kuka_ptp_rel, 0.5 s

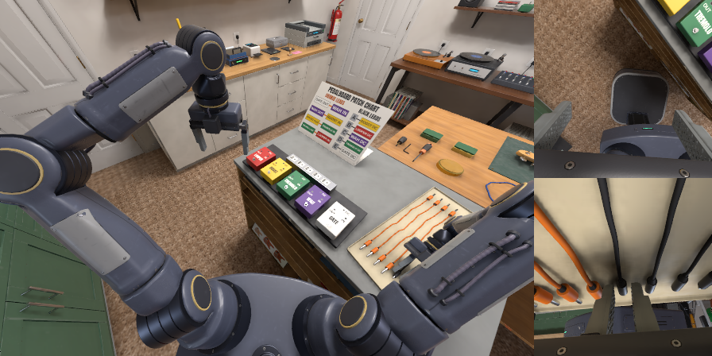R joints 34 38 -23 94 3 80 0, 245 -419 22, -43 56 -71, -80 -60 0, 18. L joints 28 25 75 79 -39 108 41, 411 173 366, 0 0 -100, 0 -100 0, 110. Torso joints 578. Base. Camera 49 9 687, 64 8 -77, 12 -99 0

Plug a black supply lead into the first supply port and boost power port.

R: PTP_REL {A1 -0.23, A2 -0.58, A3 -0.07, A4 0.01, A5 -0.12, A6 0.58, A7 0.14}
R: GRIP(0.0)
